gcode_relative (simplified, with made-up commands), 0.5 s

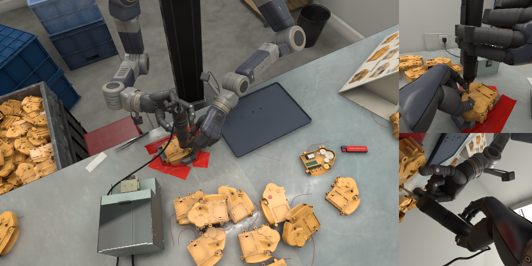R 518 -146 179, 96 28 11, -27 96 -2, 39, tips 16 21 124, 24 75 126, 7 74 126, -11 43 57, -22 41 52. L 504 -131 55, 5 -75 -66, -91 24 -34, 13, tips 16 -27 124, 15 -67 125, 6 -43 74, -10 -41 67, -21 -39 60. Base. Camera 883 -178 738, -50 11 -86, 28 96 -4

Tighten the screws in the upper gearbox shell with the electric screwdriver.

T1 G91 G1 X0.4 Y0.4 Z-2.6 A0.0 B0.0 C0.0 S20.4
T1 M100 (thumb) 2.3 20.5 -7.6
T1 M100 (index) -1.4 -11.0 -3.1
T1 M100 (middle) 0.2 -9.9 -4.2
T1 M100 (ring) -0.4 -0.6 1.2
T1 M100 (little) 0.4 -0.9 1.1
T2 G91 G1 X0.0 Y0.0 Z0.0 A0.0 B0.0 C0.0 S19.3
